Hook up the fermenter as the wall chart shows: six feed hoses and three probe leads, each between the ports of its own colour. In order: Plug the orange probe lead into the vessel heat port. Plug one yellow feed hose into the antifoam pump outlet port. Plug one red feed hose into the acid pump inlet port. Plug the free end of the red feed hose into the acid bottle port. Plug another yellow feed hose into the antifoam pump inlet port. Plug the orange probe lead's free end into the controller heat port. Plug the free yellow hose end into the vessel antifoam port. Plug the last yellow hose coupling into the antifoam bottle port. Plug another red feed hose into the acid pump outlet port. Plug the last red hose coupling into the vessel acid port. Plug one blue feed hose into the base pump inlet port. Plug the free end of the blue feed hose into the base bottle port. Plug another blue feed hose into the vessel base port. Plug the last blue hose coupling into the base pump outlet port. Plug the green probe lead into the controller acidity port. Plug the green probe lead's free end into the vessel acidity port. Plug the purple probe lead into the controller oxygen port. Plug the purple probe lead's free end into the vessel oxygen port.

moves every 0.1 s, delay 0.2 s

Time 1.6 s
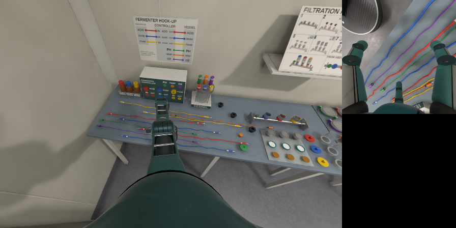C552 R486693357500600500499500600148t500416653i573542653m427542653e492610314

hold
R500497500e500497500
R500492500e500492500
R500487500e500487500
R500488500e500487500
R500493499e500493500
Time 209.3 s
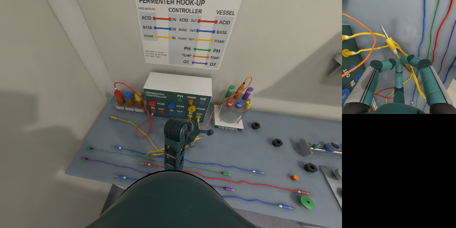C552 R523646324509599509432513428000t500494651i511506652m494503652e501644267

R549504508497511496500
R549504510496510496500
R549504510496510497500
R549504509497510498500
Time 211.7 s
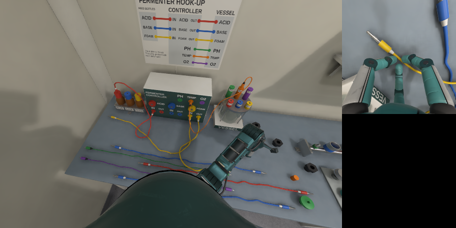C552 R599669321505600501407505462013t500485651i514508652m488507651e533635273

Rt500502500m498501501
R499495500i502501501
R499489500t500502500
R499481500i499499500m500500501
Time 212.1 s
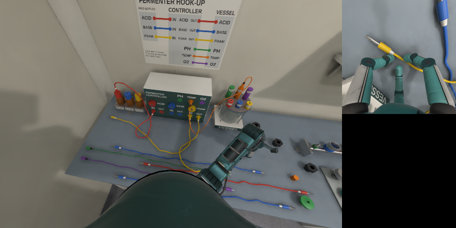C552 R599668321505600501407505462024t500479653i518510652m483510652e533635273

R499477500m501499500
R499485500i498499500
R500495500
hold
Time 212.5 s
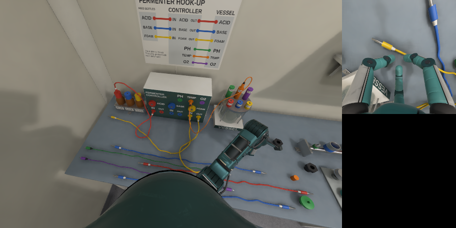C552 R598661320505600501407505462024t500481653i518510653m482510653e534634274

R500500500
hold
hold
R501499500500504500500t500496500i504502500m496502500
R502497501500509501500
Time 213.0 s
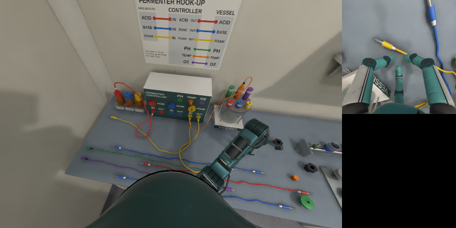C552 R598660320505600501407505462022t500481653i517510653m483510653e535634275

R503496502500514501500
R503496501500516501500
R503496501500517501500
R504496501501518501500
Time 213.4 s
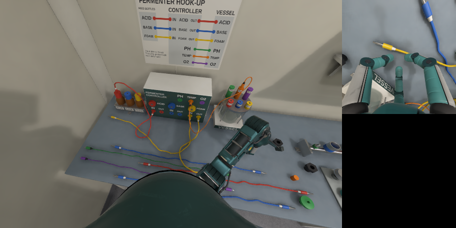C552 R599659321504600501403504475030t500477653i520512653m480512653e536632277

R503496501500518501500
R503495501500518501500
R503495502500517501500
R504495502500517501500
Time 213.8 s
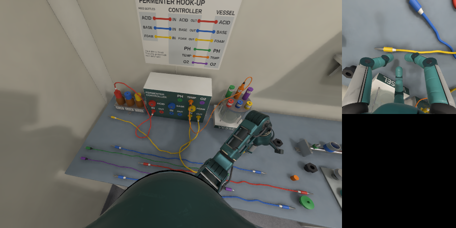C552 R600657321502600501400502505031t500477653i521512653m479512653e538629280

R503495501499518501500
R503495501499518501500
R503496502500518500500
R503497501500517500500
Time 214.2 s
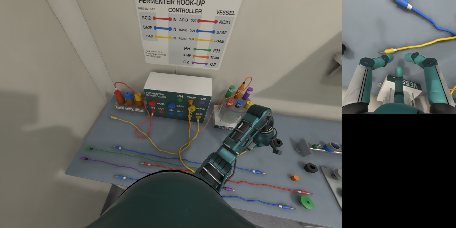C552 R602655322501600500405501531031t500477653i521512653m479512653e541625284

R504498501500517501500
R505499501500518501500
R505501501500518500500
R505502501500517500500
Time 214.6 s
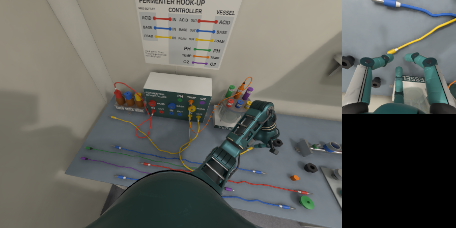C552 R604654322500600500417500556031t500477653i521512653m479512653e544620288

R506503501500517500500
R506504500500517500500
R505504500500515500500
R504504501500511500500
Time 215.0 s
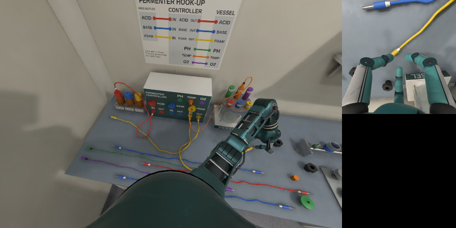C552 R606655323500600500435500576031t500477653i521512653m479512653e548614291

R502502500500506500500
hold
hold
hold
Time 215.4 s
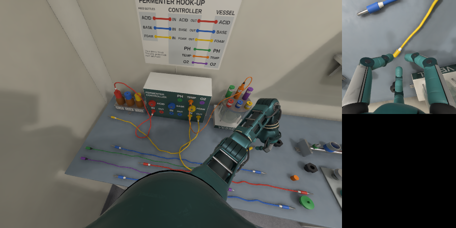C552 R608656323500600500446500584031t500477653i521512653m479512653e551610293

R499509500
R500518500500501500500
R500522500
R500521500500501500500
R499518499
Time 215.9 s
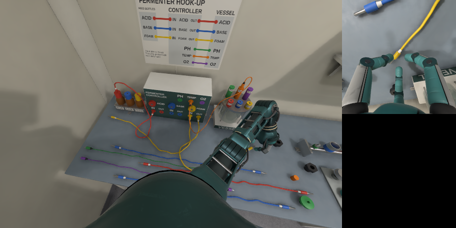C552 R607660323500600500447500585031t500477653i521512653m479512653e550610292

R499513500
R500510500
R500507500
R500506500
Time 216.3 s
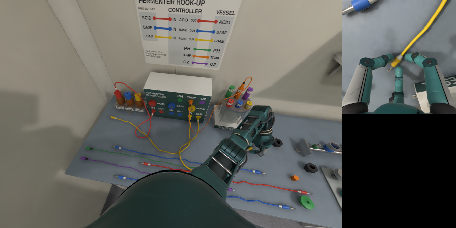C552 R607668323500600500447500585031t500477653i521512653m479512653e550611292

Rt500505500i496497500m505497500
hold
Rt500505500
Rt500505500i496498500m504497500
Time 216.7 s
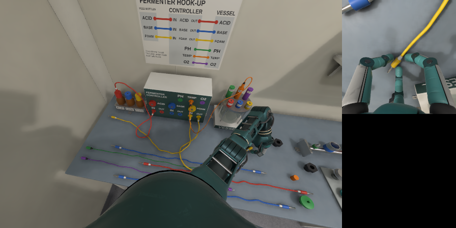C552 R608669323500600500447500585029t500478653i520512652m480511653e551610293

R499506500t500505500i496498500m504498500
Rt500500499i496498500m501500500
Rt500504498i497498498m504498498
Rt500510496i489494494m512493494
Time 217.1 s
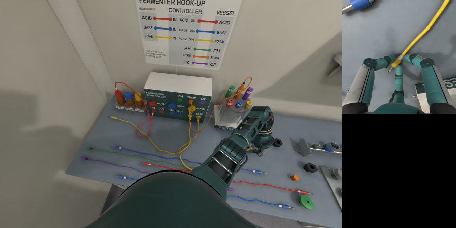C552 R608668323501600500448500585019t500482653i516509653m485509653e551610293

Rt500516493i483490490m518489490
Rt500517493i483490490m519489489
R498503500
R498497500t500517492m515491490
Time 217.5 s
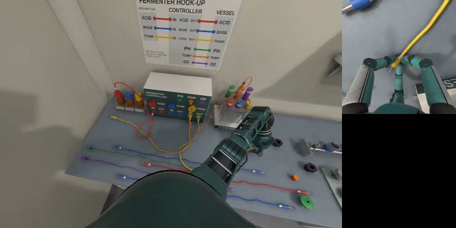C552 R608669323501600500448500585013t500483652i512507651m489507651e551610293

R499489500
R500478500t500516492i489494493m510494493
R500479500t500514494i492495495m508496495
R500489500
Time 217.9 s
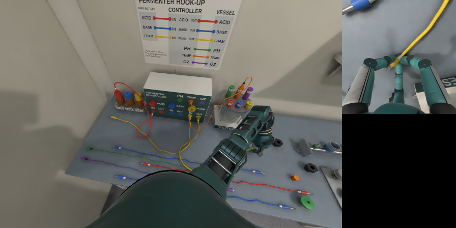C552 R607667322500600500447500585009t500482653i510506650m492505650e550611292

hold
R500500500
hold
hold
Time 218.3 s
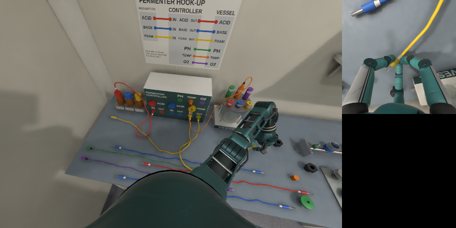C552 R608661323500600500447500585009t500482653i510506650m492505650e551610292

hold
R501497503502503502500t500516493i489494494m510494494
R502494506505506505500t500518491i487492491m513493492
R503491507508509507500i486492491
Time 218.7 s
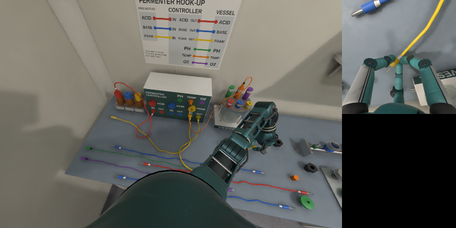C552 R607661323500600500447500585009t500482653i510506650m492505650e550610292

R504488508511510508500t500519491
R505485509512511509500
R505485509511511509500
R505485509511511509500t500520490i485491490m514492490
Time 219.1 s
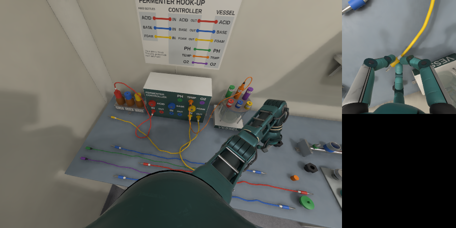C552 R608657326491599512459485590009t500482653i509505650m492505650e556604292

R505484508512511509500t500519491i486492492m513492492
R505484508512510508500
R504486509512510508500
R503486509512511509500
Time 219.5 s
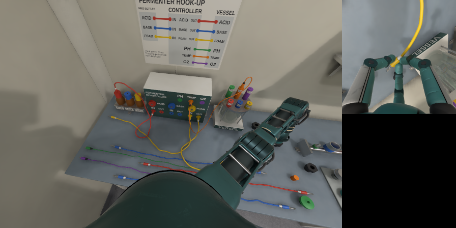C552 R610651330483594529475468591009t500482653i509505650m492505649e563595290

R502487510511511509500
R501487510511511509500
R500488511511511510500
R500489511511511510500
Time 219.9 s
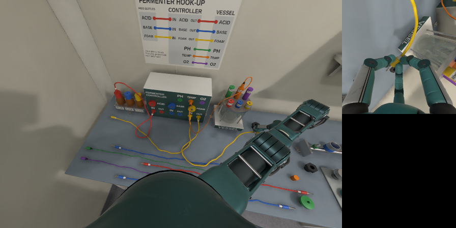C552 R612644335477583550498448585008t500482654i509505650m492504650e568589287

R500489512511511509500
R500488512511511509500i486492491m513492491
R499488513511511510500
R499488513510511510500
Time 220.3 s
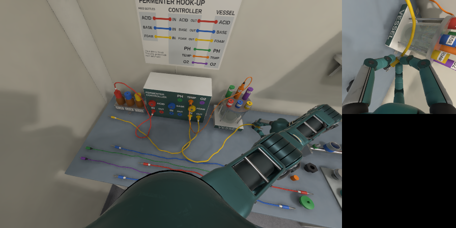C552 R612639341476570567520436574008t500482654i509505650m492504650e571586283

R500488512510511510500
R500487512510512510500
R500486511510512510500t500520490i485491490m514492490
R501483510510511510500
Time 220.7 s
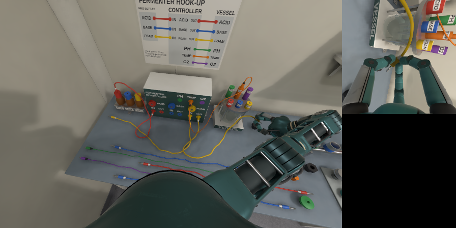C552 R612633347480555581542430558008t500482654i509505650m492504650e572588281

R501482510510511511500
R501480509510511511500i487492491m513492491
R500479507510510511500i486492491m514492491
R499477506510510512500i487492491m513492491
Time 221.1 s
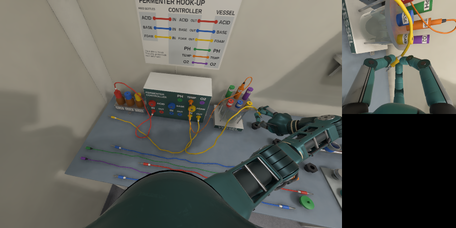C552 R612625352488540591561431538008t500482654i509505650m493504650e571594278

R498476505509510512500t500522489i485491490m515491490
R496475504509510512500t500521490i486492491m514492491
R494476503510509512500t500520491i487492492m513492492
R492480503509509513500t500522489i485491490m515491489
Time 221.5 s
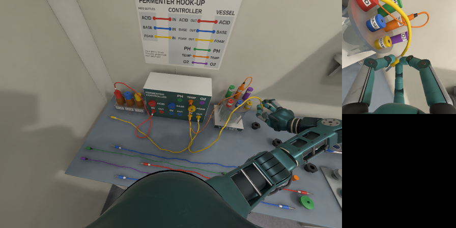C552 R612616355496527596576438521008t500482654i509505650m493504650e569601276

R489483504509509514500t500524487i483490488m517490487
R484489506509508514500t500526486i480488486m520488485
R482495507508507513500i481489486
R482500508506507511500t500523488i484490489m517490488
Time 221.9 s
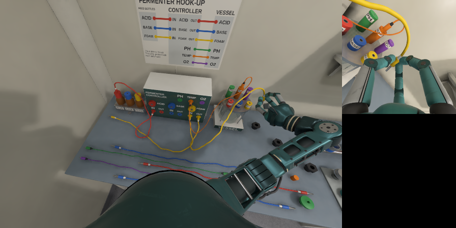C552 R610606357507515599588452501008t500482654i508505650m493504650e563610273

R485503507505505509500t500522489i487492491m514491490
R491503503503503505500t500520490i489493493m512492491
R497500501501501502500i489493493m512492491
R500500500i489493493m512492491
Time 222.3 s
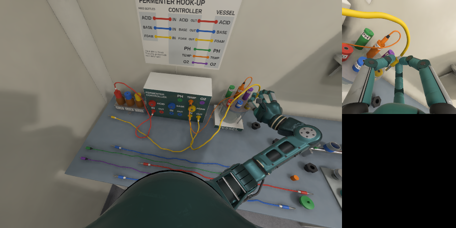C552 R602604360516506598595472486007t500481654i508505650m493504650e555620273

hold
hold
hold
hold
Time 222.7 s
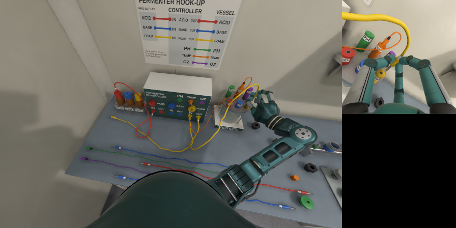C552 R601604360517505598595473485007t500481654i508505650m493504650e554621272

R501503500499500506500i489493493m512492491
R501506501498500511500i489493493m512491491
R501507500499500508500i489493493m512491491
R500507500i489493493m512491491
R499507500i489493493m512491491
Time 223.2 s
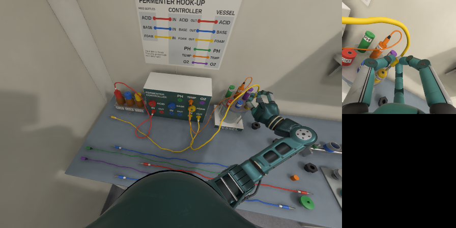C552 R602605360517508598597479485007t500481654i508505650m493504650e554621273

R499505500i489492493m512491491
R500504500i489492493m512491491
R500505500i489492493m512491491
Ri489492493m512491491
